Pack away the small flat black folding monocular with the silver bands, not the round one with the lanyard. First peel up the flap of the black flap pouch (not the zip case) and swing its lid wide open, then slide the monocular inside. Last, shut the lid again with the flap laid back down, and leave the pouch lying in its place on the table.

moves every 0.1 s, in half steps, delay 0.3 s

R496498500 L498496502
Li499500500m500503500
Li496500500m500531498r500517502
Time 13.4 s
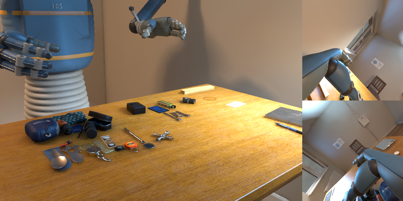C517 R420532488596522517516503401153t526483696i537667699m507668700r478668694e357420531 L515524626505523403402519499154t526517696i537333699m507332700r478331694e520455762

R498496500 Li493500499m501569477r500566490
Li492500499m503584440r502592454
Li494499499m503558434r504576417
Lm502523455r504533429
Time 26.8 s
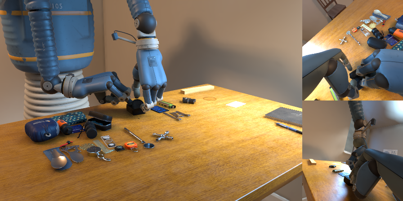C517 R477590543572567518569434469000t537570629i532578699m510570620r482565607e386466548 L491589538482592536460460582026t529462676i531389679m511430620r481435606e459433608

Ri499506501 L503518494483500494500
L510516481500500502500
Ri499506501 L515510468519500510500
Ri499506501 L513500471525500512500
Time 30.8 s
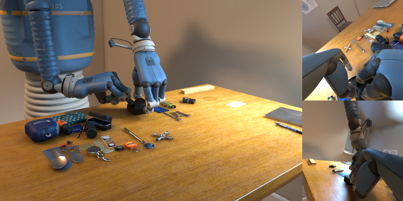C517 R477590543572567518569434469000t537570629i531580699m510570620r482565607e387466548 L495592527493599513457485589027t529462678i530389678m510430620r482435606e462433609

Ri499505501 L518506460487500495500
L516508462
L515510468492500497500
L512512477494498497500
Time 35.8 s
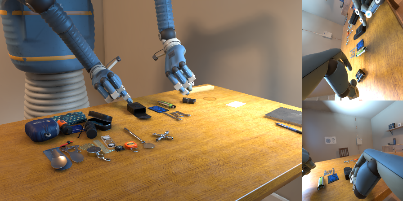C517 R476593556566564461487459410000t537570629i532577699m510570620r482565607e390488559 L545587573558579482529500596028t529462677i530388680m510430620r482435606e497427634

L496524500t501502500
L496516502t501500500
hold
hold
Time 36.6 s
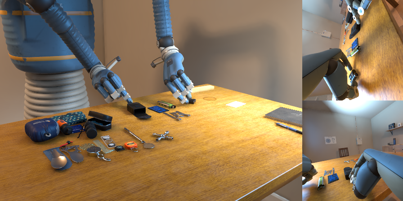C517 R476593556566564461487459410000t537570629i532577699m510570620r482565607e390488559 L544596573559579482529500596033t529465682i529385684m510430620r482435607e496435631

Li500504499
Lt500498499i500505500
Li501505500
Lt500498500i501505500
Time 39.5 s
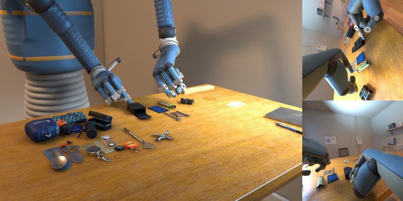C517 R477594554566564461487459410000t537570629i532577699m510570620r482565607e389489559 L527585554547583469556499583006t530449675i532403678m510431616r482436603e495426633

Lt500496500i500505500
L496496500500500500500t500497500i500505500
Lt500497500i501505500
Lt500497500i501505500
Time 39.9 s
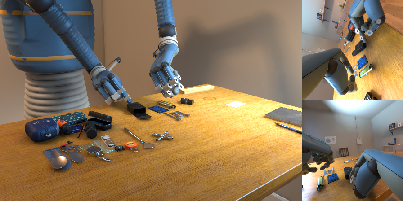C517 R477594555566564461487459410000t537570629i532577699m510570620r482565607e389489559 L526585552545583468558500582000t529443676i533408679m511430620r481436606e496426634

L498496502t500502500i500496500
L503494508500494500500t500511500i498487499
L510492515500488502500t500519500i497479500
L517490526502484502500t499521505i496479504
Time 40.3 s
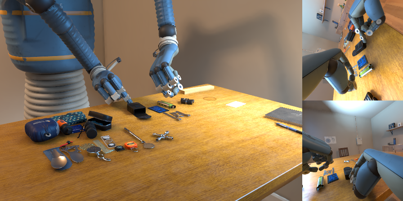C517 R477594554566564461487459410000t537570629i532577699m510570620r482565607e389489559 L526585552546583469558499582000t529440676i534412679m511430620r481436606e496426634

L526492536502482504500t499514504
L532494541502484504500
L535498545502484504500t500502501
L535502547502484502500
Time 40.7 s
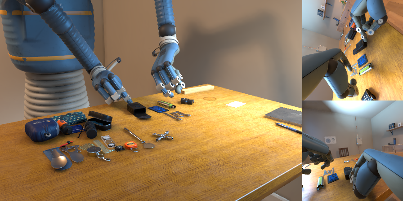C517 R477594554566564461487459410000t537570629i532577699m510570620r482565607e389489559 L529584556547584473551500586029t529463680i530387682m511430620r481436606e496424634

L535504547502484502500
L535508545500484502500t500500499
L533512543500484502500
L526520536502484504500t499500500
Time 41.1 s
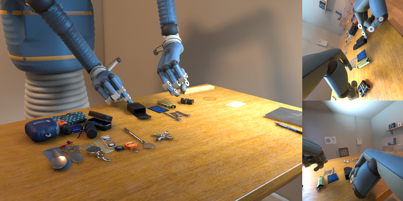C517 R477594554566564461487459410000t537570629i532577699m510570620r482565607e389489559 L536585564547585478543500590031t529465681i529386683m511430620r481436606e499423637

L517522526502484502500t500500501
L508516515502488502500
hold
L498498502
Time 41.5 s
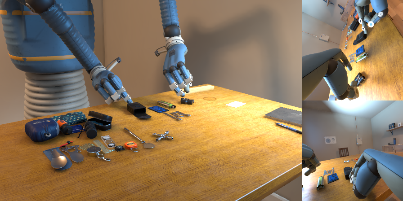C517 R477594554566564461487459410000t537570629i532577699m510570620r482565607e389489559 L540587569547586482536500593031t528465680i529386683m511430620r481436606e501425639

hold
hold
L498508500
L498518498
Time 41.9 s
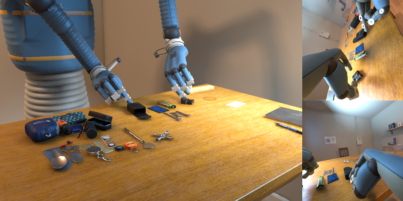C517 R477594554566564461487459410000t537570629i532577699m510570620r482565607e389489559 L541589571547587484532500595031t529465681i529386683m511430620r481436606e501426638

L496526498
L496526498
L496524500
L496518500
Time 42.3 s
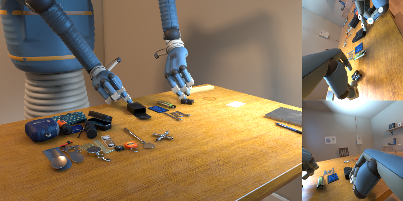C517 R477594554566564461487459410000t537570629i532577699m510570620r482565607e389489559 L541591571547587484532500595031t529465681i529386683m511430620r481436606e501428637

L496512502
hold
L498498500
hold
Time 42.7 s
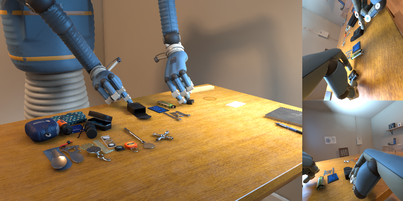C517 R477594554566564461487459410000t537570629i532577699m510570620r482565607e389489559 L541596571547587485532500595031t529465681i529386683m511430620r481436606e501432636

hold
L498500500t501494495i501504496
L500504500
L500506500i501504497
L502506500i501503499
Li501506500
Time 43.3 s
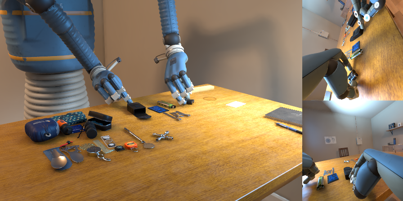C517 R477594554566564461487459410000t537570629i532577699m510570620r482565607e389489559 L542597571547587484532500595026t530461678i530389680m511430620r481436606e501433636

Lt500504502
Li500501500
Lt500492499i500502499m500500498r500499499
Lt501488497i501505498m500501495r500500496
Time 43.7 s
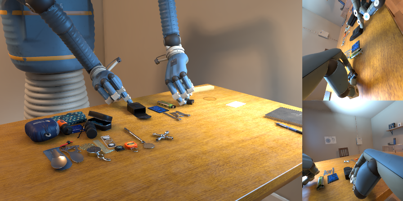C517 R477594554566564461487459410000t537570629i532577699m510570620r482565607e389489559 L542598570547587484532500595022t530459676i531392678m511430620r481436606e501434636

Lt501486496i501508497m500501495r500500495
Lm500501495r500500495
Lt501490497m500500495r500500495
L494492499m500500495r500499495
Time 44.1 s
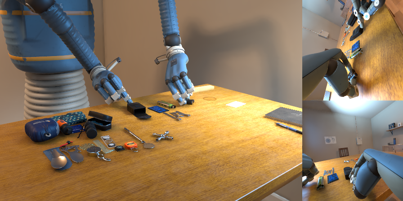C517 R477594554566564461487459410000t537570629i532577699m510570620r482565607e389489559 L542598570547587484532500595020t529457677i531394678m511430617r481435605e502435636

L491476495m500500495r500499496
L478458478500510500500t501491497m500500495r500499496
L457440454502526504500t501492497m500500495r500499496
L435438432503538508500t501491497i502509497m500500495r500499496
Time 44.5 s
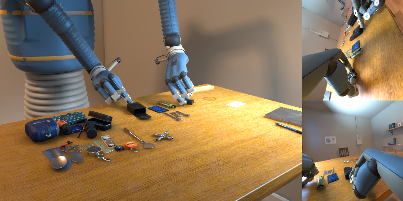C517 R477594554566564461487459410000t537570629i532577699m510570620r482565607e389489559 L542598570547587484532500595018t529456676i531394678m511431610r481435597e501434636

L423446419505542510500m500499497r500498497
L419456412505542510500m500498498r500498498
L416468408505540508500m500498498r500498499
L414478408505538508500
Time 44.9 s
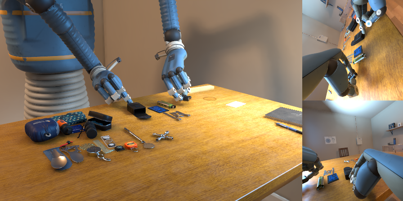C517 R477593554566564461487459410000t537570629i532577699m510570620r482565607e389489559 L536591564544587480542500591018t529456676i531394678m511431604r481434592e502429638

L410486409503536508500
L408494407503536508500
L406500409505538508500
L407510411507542505500
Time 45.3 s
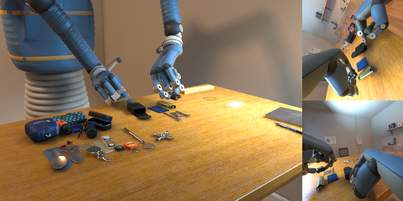C517 R477594554566564461487459410000t537570629i532577699m510570620r482565607e389489559 L523586549535590474562499578019t529456676i532394678m511428601r481431590e501428638

L407522413507546505500
L416534428506540503500
L433544451504530502500
L455540474500516500500
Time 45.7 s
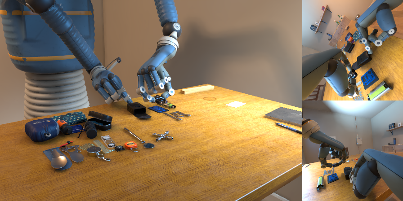C517 R477594554566564461487459410000t537570629i532577699m510570620r482565607e390489559 L508586533524592470578500563019t529456676i532394678m511428601r481431590e488434624

L475524490
R498496502
hold
hold
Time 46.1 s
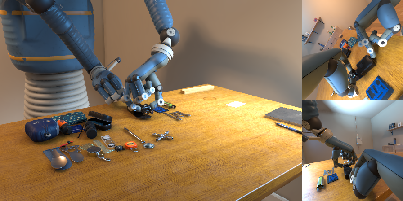C517 R477594554566564461487459410000t537570629i532577699m510570620r482565607e390489559 L495594523516594470589500545019t529456676i532394678m511428601r481431590e478449615

L500496502500500500500
hold
hold
hold
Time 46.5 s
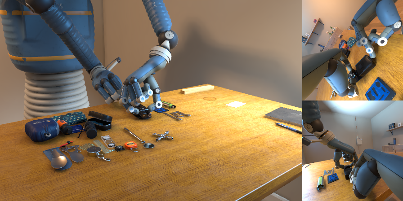C517 R477594555566564461487459410000t537570629i532577699m510570620r482565607e390489559 L495594523516594469589500545019t529456676i532394678m511428601r481431590e478449615

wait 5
L497498506
R496498500 L497502508
L495504511
L493504511498498498500e508518503
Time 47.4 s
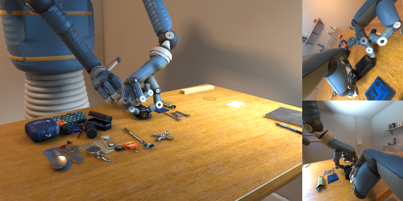C517 R477594555566564461487459410000t537570629i532577699m510570620r482565607e390489559 L495595523516594469589500545019t529456676i532394678m511428601r481431590e478450615

L491504513e515516507
L491502513496500498500e511512507
L491500515496500498500e513508509
L489500515494500499500e513508509
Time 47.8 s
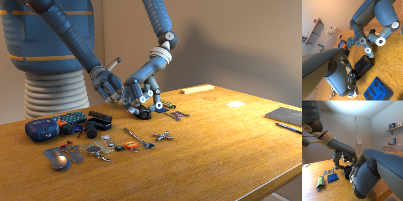C517 R477594555566564461487459410000t537570629i532577699m510570620r482565607e390489559 L495596524516594469589500545019t529456676i532394678m511428601r481431590e479449616

L490500517492500497500
L490500517492500497500
L489498515
hold
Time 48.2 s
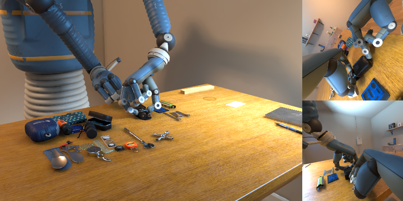C517 R477594555566564461487459410000t537570629i532577699m510570620r482565607e390489559 L494596526517593466589500546019t529456676i532394678m511428601r481431590e481447617

hold
hold
Ri500502501
L496498502500500498500
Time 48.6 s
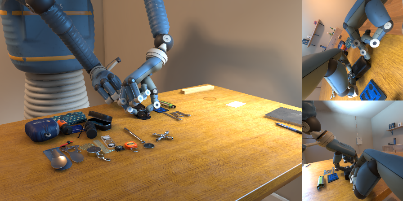C517 R476594555566565461487459410000t537570629i532576698m510570620r482565607e390489559 L493597528519591463589500546019t529456676i532394678m511428601r481431590e484445620

hold
hold
R498496498
L498496500498500498500
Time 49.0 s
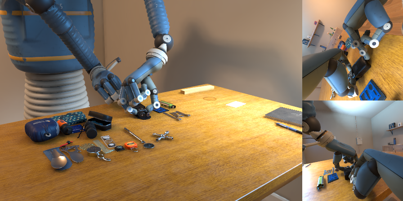C517 R476594555566564461487459410000t537570629i532576698m510570620r482565607e390489559 L493597528519591463589500546019t529456676i532394678m511428601r481431590e484445620

Ri499501500 L500496498492500497500
L502494496485500493500
Ri499502501 L502494496481500492500
Ri500500501 L504494496479500488500
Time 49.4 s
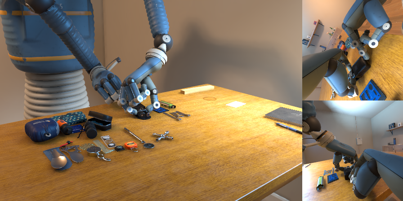C517 R476594554566564461487459410000t537571629i532576698m510570620r482565607e389489559 L493597527520590462589500546019t529456676i532394678m511428601r481431590e485445620

L502494496477500488500
L502496498479500490500
Ri500501500 Lt502491498i501509496
hold
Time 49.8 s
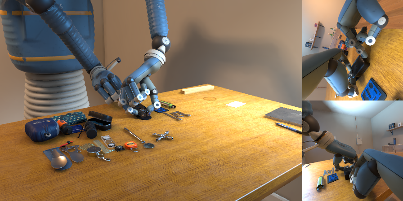C517 R476594554566564461487459410000t537570629i532577698m510570620r482565607e389489559 L494596526525584452589499546019t529456676i532394678m511428601r481431590e492446625

L496494500496502500500
hold
hold
hold
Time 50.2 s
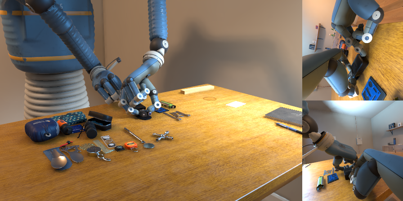C517 R476594554566564461487459410000t537570629i532576698m510570620r482565607e389489559 L494596525527580447589500546020t530456676i531394677m511428601r481431590e496447629

R498496504 L496496504
L495496507502498500500
R499496506 L493498511
L491498511504498500500
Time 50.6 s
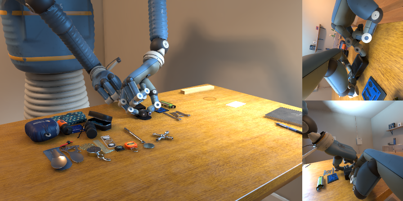C517 R476594554566564461487459410000t537570629i532576698m510570620r482565607e389489559 L494596525527580447589501545020t530456677i531394677m511428601r481431590e496447629

L491498513
L491496513504500502500
L493496511
hold
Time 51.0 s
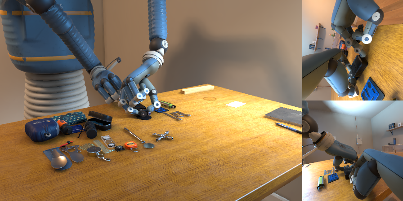C517 R477594555566564461487459410000t537570629i532576698m510570620r482565607e390489559 L494596527527581448589500546020t530456677i531394677m511428601r481431590e496447629

hold
hold
hold
Lt500495499i500505499
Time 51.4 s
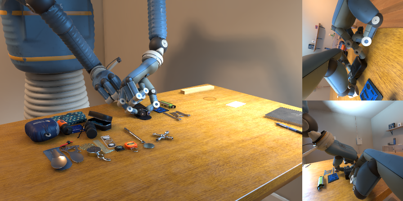C517 R477594555566564461487459410000t537570629i532576698m510570620r482565607e390489559 L493596528527582449589500546020t530456677i531394677m511428601r481431590e496446629

Lt501500500i500501500
Lt500501500i500499500
Lt500503500i500497500
Lt500503500i500496499
Lt500503500
Li500499500m500501506r500502505
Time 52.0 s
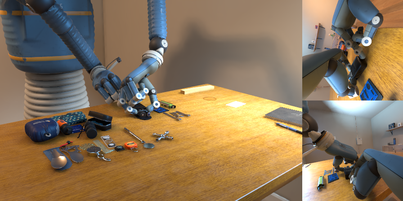C517 R477594555566564461487459410000t537570629i532576698m510570620r482565607e390489559 L493596528527582449589500546021t530458677i531393678m511428601r481431590e496446629

Lt499501499m500502511r500504510
Li499499501m500501513r500504511
Lm500500510r500501509
L499494494m500500507r500500506
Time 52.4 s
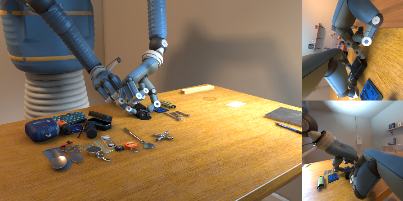C517 R477594555566564461487459410000t537570629i532576698m510570620r482565607e390489559 L493596528526582449589500546026t530461677i531390677m511429602r481432592e496446629

Rt500501500 L502490484
L507486473504492502500m500500502
L511484467513482505500r500500501
L510482463521472506500m500500501
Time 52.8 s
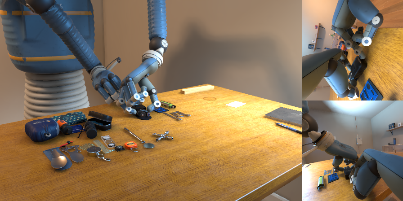C517 R477594555566564461487459410000t537570629i532576698m510570620r482565607e390489559 L493596528526582449589500546026t530461676i530389678m511430617r481435604e496446629

L512482465525466510500
R496498500 L513484469525464510500
L515486472525462512500
Ri499502500 L514488476523462512500
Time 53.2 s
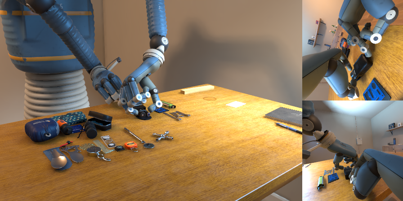C517 R477594555566564461487459410000t536569629i532576698m510570620r482565607e390489559 L495595522528586458584499554026t529461676i530389678m511430619r481435606e487444622

R498496500 L514488480522462514500
L513492489522462514500
L514494495520462514500
L512496499520462516500
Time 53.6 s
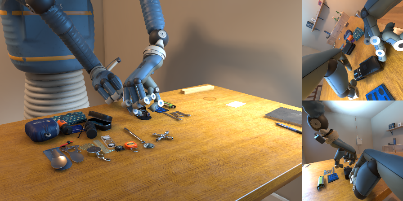C517 R476594555566564461487459410000t536569629i532576698m510570620r482565607e390489559 L498594519528593475573497569026t529461676i530389678m511430619r481435606e478443616

L513498505518462516500
L511500511518464518500
L512502517516464518500
L510504523514464519500
